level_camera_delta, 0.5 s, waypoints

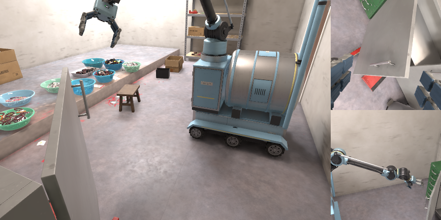R -263 114 829, -14 75 -64, -84 -44 -33, 111. Camera 986, 0 46 89, 100 1 0

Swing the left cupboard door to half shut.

done
